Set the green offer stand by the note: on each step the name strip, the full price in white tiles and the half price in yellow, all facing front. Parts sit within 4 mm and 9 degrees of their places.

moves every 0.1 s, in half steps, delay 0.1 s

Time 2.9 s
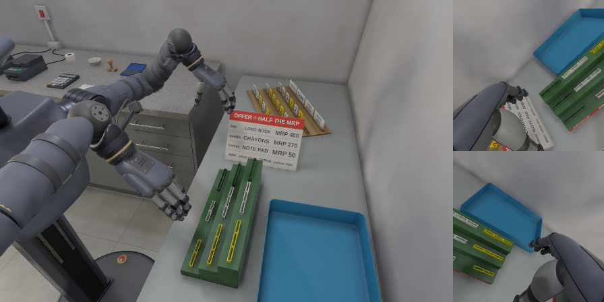C541 R463618345500600500593500464096t515488623i521606624m504606625r487607622l472604602e417573276 L487619442500600500407500536096t515512623i521394624m504394625r487393622l472396602e424623497

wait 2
Li501500500r500511501l500502501
Li502500500m501500500r500542494l502524507
Li502500500m502500500r502563467l506554496
Lr503548448l507560467
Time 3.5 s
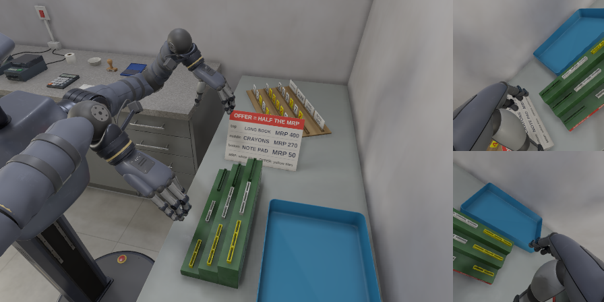C541 R463619345500600500593500464096t515488623i521606624m504606625r487607622l472604602e416573276 L487620442500600500407500536096t515512623i523395624m505394625r487426619l473413608e424623497

Ll504536455
Ll501509467
Ll500499488
Lr500500495l501499495
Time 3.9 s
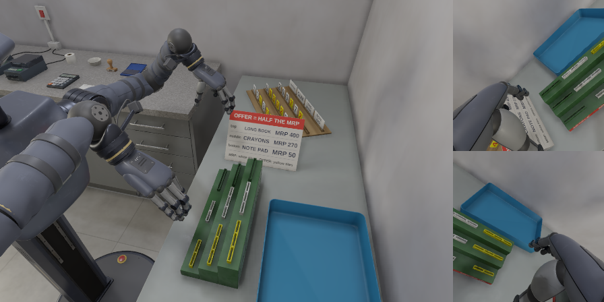C541 R463619345500600500593500464096t515488623i521606624m504606625r487607622l472604602e416573276 L487619442500600500407500536096t515512623i523394624m506394625r490460570l478462564e424623497

Ll501499496 B500500498
Lr500500498l501500498 B500500493
Lr500500499l500500499 B500500486
B500500479
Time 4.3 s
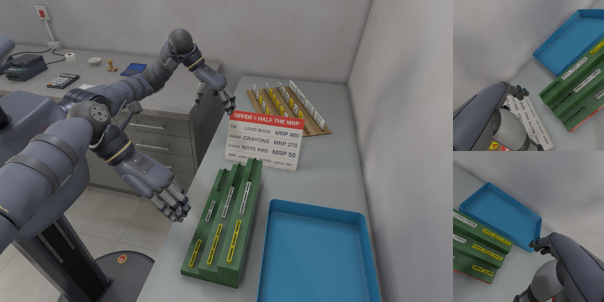C541 R463618344500600500593500463096t515488623i521606624m504606625r487607622l472604602e416573276 L488620441500600500407500537096t515512623i523394624m506394625r490460567l479461560e425623497

R500500497 L500500497 B500500473
B500500466
R499500498 L500500497 B500500459
B500500453
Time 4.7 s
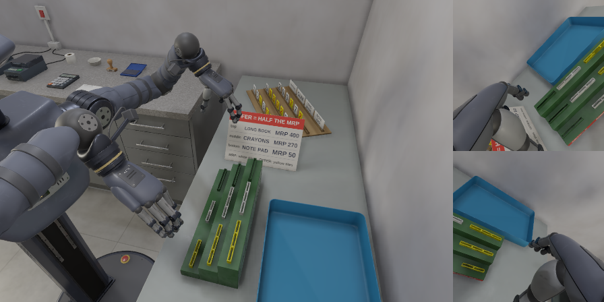C541 R460619335500600500589500455096t515488623i521606624m504606625r487607622l472604602e408573272 L493620429500600500411500545096t515512623i523394624m506394625r490460566l479461560e434623491

B500500448
B500500443
R499500498 L499498498 B500500438
B500500433
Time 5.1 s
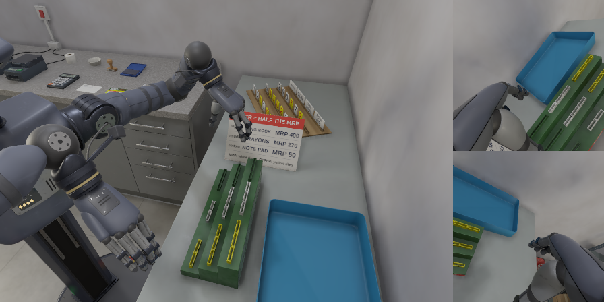C541 R452619319500600500581500442096t515488623i521606624m504606625r487607622l472604602e392573265 L500620407500600500419500558096t515512623i523394624m506394625r490460566l479461560e451622478

R497500497 B500500428
L499500498 B500500424
B500500422
L499500498 B500500419
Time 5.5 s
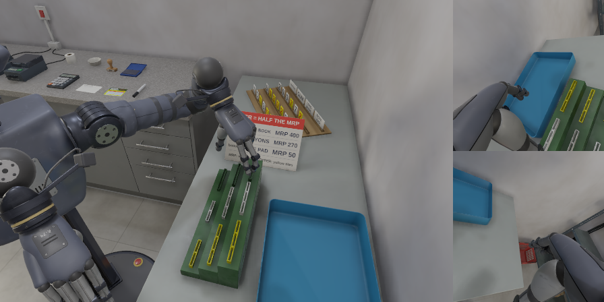C541 R437619300500600500567500426096t515488623i521606624m504606625r487607622l472604602e367573260 L503620375500600500433500574096t515512623i523394624m506394625r490460566l479461560e470622456

B500500417
B500500415
B500500414
B500500413
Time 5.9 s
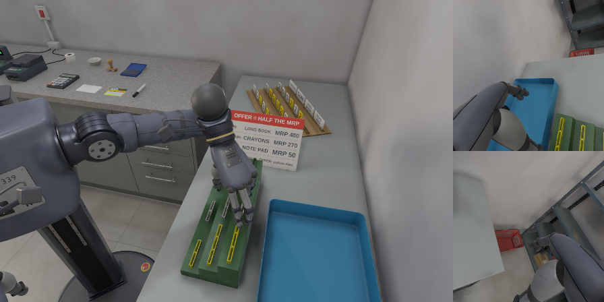C541 R416619283500600500547500411096t515488623i521606624m504606625r487607622l472604602e339573261 L499620339500600500453500589096t515512623i523394624m506394625r490460566l479461560e487622427

B500500413
B500500413
B500500414
B500500416
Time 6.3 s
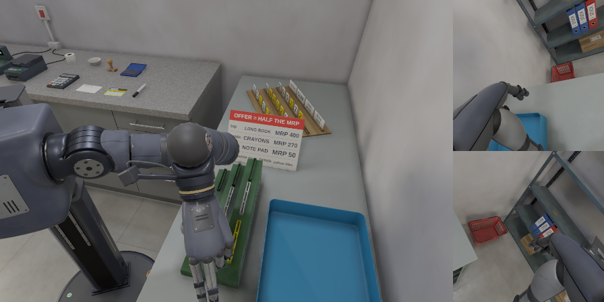C541 R391619270500600500522500403096t515488623i521606624m504606625r487607622l472604602e311573269 L485620304500600500478500597096t515512623i523394624m506394625r490460566l479461560e495622392

B500500419
B500500421
B500500424
B500500428
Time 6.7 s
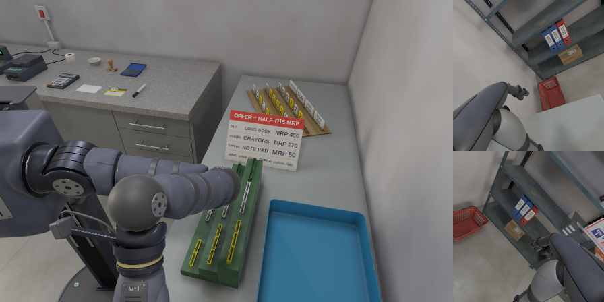C541 R365619266500600500499500400096t515488623i521606624m504606625r487607622l472604602e286573284 L464620276500600500501500600096t515512623i523394624m506394625r490460566l479461560e495622358

B500500433
B500500437
B500500442
B500500448
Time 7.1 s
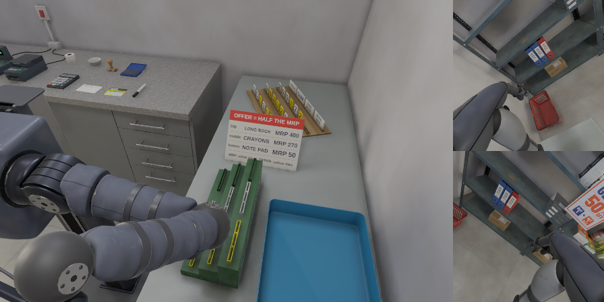C541 R343619266500600500479500402096t515488623i521606624m504606625r487607622l472604602e269573300 L442620257500600500521500598096t515512623i523394624m506394625r490460566l479461560e489622331

L501498502 B500500454
R503498500 B500500460
B500500466
B500500472
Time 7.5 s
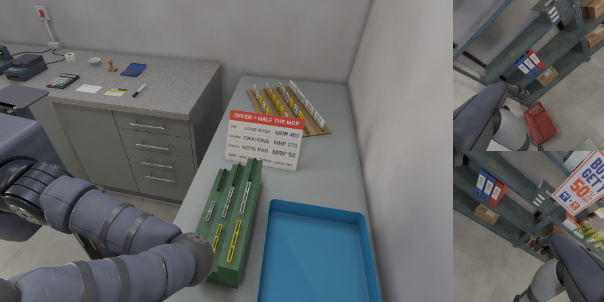C541 R329618269500600500466500406096t515488623i521606624m504606625r487607622l472604602e259573313 L426619247500600500534500594096t515512623i523394624m506394625r490460566l479461560e481622312

B500500479
L501500502 B500500486
R503500500 L504500502 B500500493
B497500498
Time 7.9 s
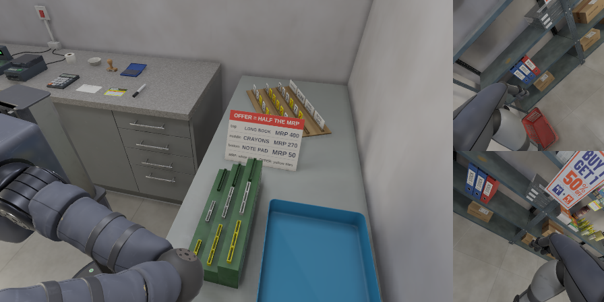C541 R323618271500600500461500408096t515488623i521606624m504606625r487607622l472604602e256573320 L419619244500600500539500592096t515512623i523394624m506394625r490460566l479461560e477622304

B490500500
B479500501
B468500501
B459500501
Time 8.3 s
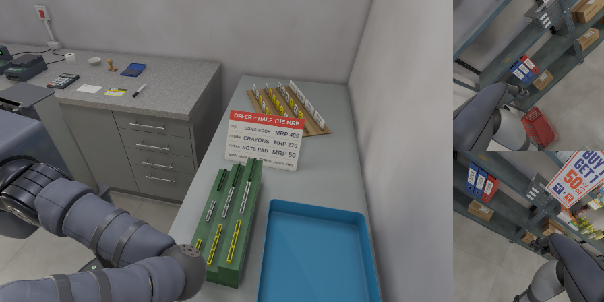C541 R325619275500600501461501408096t515488623i521606624m504606625r487607622l472604602e257573324 L421620248500600501539499592096t515512623i523394624m506394625r490460566l479461560e478623308

B451500500
B443500500
B437500501
B434500501
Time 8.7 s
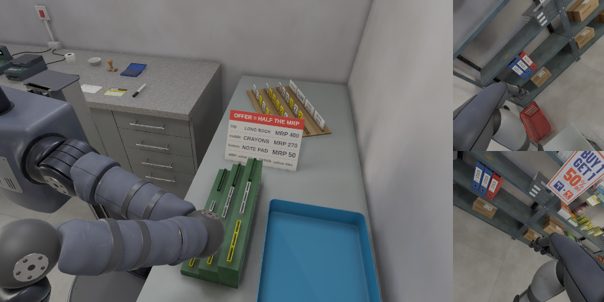C541 R334619296500600500461500408096t515488623i521606624m504606625r487607622l472604602e265573342 L430620269500600500539500592096t515512623i523394624m506394625r490460566l479461560e486623327

B432500501
B431500500
B432500500
B435500500
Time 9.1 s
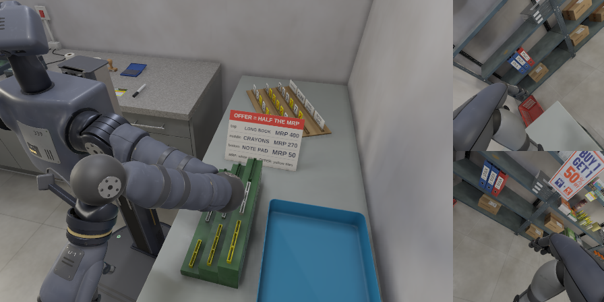C541 R345618323500600500461500408096t515488623i521606624m504606625r487607622l472604602e277573369 L442619296500600500539500592096t515512623i523394624m506394625r490460566l479461560e497623353

B439500501
B445500501
B453500500
B462500500
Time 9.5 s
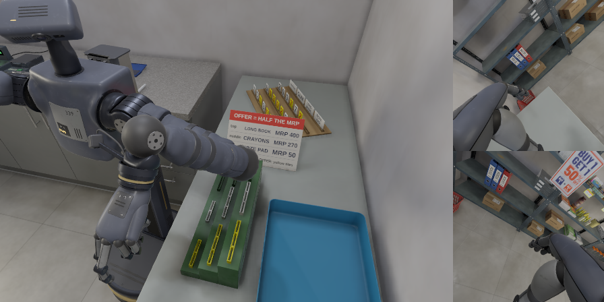C541 R356618347500600500461500408096t515488623i521606624m504606625r487607622l472604602e287573393 L452619320500600500539500592096t515512623i523394624m506394625r490460566l479461560e507623378

B472500500
B482500500
B493500501
B499500504
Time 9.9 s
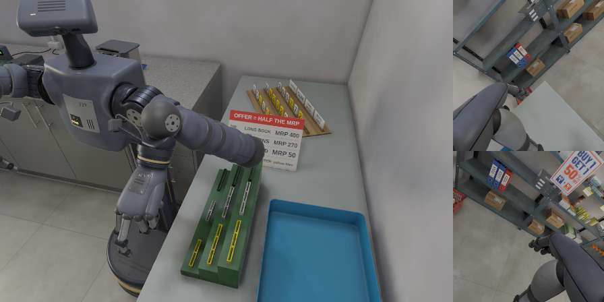C541 R360618357500600500461500408096t515488623i521606624m504606625r487607622l472604602e292573404 L456619330500600500539500592096t515512623i523394624m506394625r490460566l479461560e512623389

B501500511
B500500520
B500500530
L504500505 B500500538
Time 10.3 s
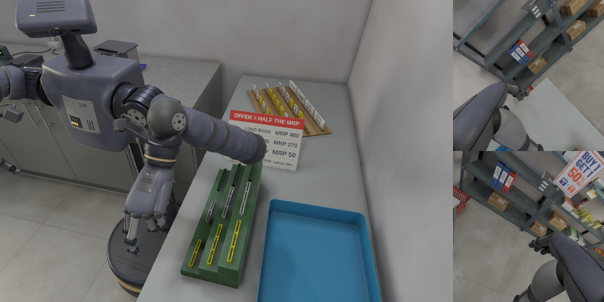C541 R363619354500600500465500406096t515488623i521606624m504606625r487607622l472604602e294573402 L461619331500600500535500594096t515512623i523394624m506394625r490460566l479461560e515623393

R503500500 B500500545
L502500499 B500500551
L500500500 B500500558
R501500502 B500500564
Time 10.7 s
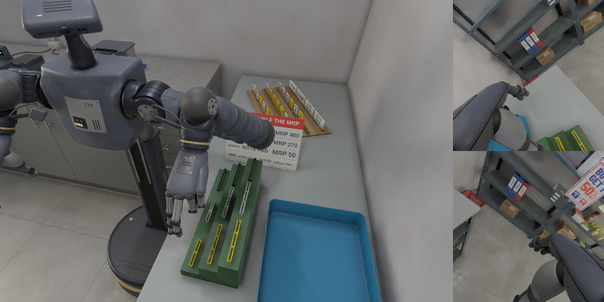C541 R379619351500600500478500402096t515488623i521606624m504606625r487607622l472604602e302573389 L478620342500600500522500598096t515512623i523394624m506394625r490460566l479461560e522623409

R503498503 B500500570
L503498503 B500500574
B500500578
R500500500 B500500581
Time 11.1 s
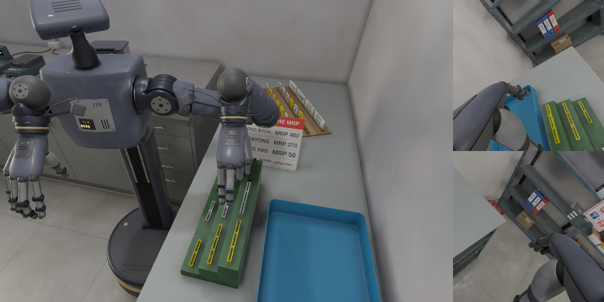C541 R402618351500600500499500400096t515488623i521606624m504606625r487607622l472604602e319573372 L501619363500600500501500600096t515512623i523394624m506394625r490460566l479461560e530623437

B500500583
B500500584
B500500585
B500500585
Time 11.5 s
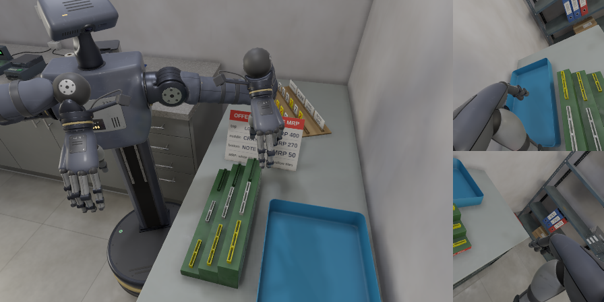C541 R429619356500600500524500403096t515488623i521606624m504606625r487607622l472604602e342573357 L522619392500600500476500597096t515512623i523394624m506394625r490460566l479461560e532623470

B500500583
L498500501 B500500581
B500500578
B500500574
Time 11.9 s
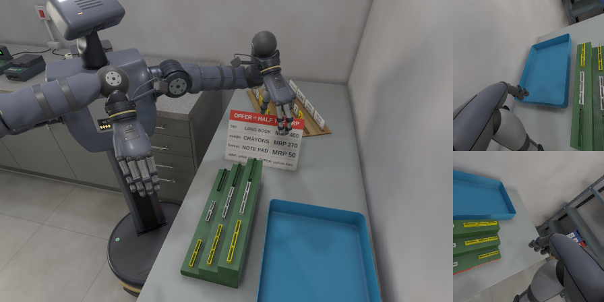C541 R453619368500600500547500412096t515488623i521606624m504606625r487607622l472604602e369573348 L535620426500600500453500588096t515512623i523394624m506394625r490460566l479461560e525623504

B500500569
B500500564
B500500558
B500500551
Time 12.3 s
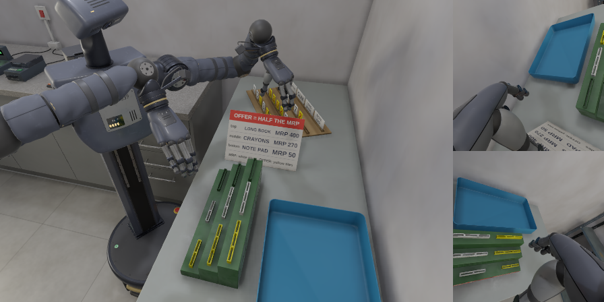C541 R470619382500600500563500423096t515488623i521606624m504606625r487607622l472604602e393573345 L539620455500600500437500577096t515512623i523394624m506394625r490460566l479461560e513623530

L500500497 B500500544
R497500497 B500500536
B500500528
L497498497 B500500520
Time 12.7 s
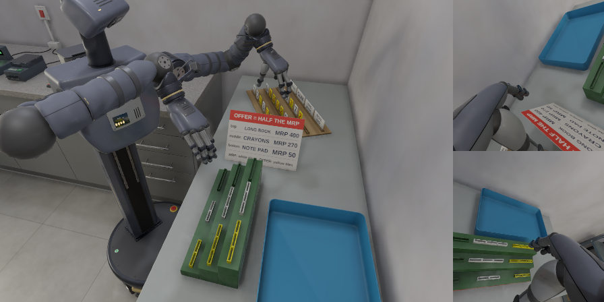C541 R479618392500600500572500431096t515488623i521606624m504606625r487607622l472604602e409573346 L539620473500600500428500569096t515512623i523394624m506394625r490460566l479461560e503623546

B500500512
R499500498 L500500497
L500500497
hold
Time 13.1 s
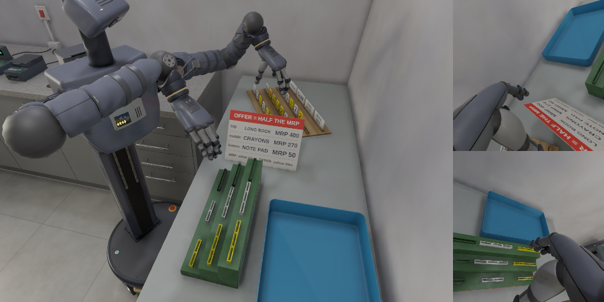C541 R481619395500600500574500433096t515488623i521606624m504606625r487607622l472604602e413573347 L538620477500600500425500567096t515512623i523394624m506394625r490460566l479461560e499623550

hold
hold
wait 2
L503500500
L507500499498498501500
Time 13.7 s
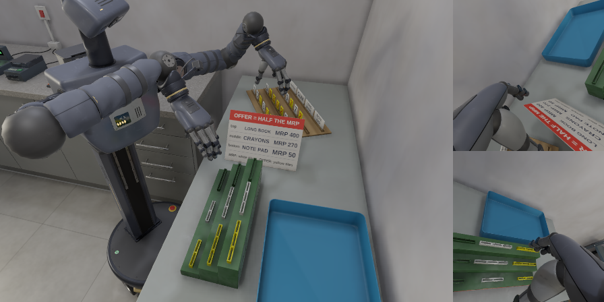C541 R481619395500600500574500433096t515488623i521606624m504606625r487607622l472604602e413573347 L538619477500600500426500567096t515512623i523394624m506394625r490460566l479461560e499623550

L516500500498496501500e505500496
L523502499497494503500e508502491
L530502498497492503500e509502489
L538502499497490503500e509502492
